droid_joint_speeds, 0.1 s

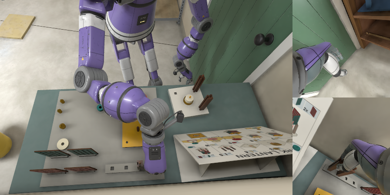R joints 75 28 -37 84 21 -89 47, 641 -225 959, 0 0 -100, 93 -37 0, 7, tips 15 30 124, 16 60 125, 7 44 69, -10 41 61. L joints 31 35 -96 61 -17 -54 158, 168 302 471, -5 -6 -100, -64 -77 8, 40, tips 15 -19 124, 21 -74 125, 4 -74 125, -12 -75 122. Torso joints 451. Base. Camera 682 -299 1572, -41 22 -89, 43 90 2

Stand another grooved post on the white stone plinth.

[0.12, -0.01, 0.04, 0.03, 0.05, -0.15, -0.05, 1.00, 0.000, 0.000, 0.000, 0.000, 0.000, 0.000, 0.000, 0.000, 0.000, 0.000, 0.000, 0.000, 0.00, 0.00, 0.00, 0.00, 0.00, 0.00, 0.00, 0.58, 0.000, 0.000, 0.000, 0.000, 0.000, 0.000, 0.000, 0.000, 0.000, 0.000, 0.000, 0.000, 0.000, 0.000, 0.000, 0.00]
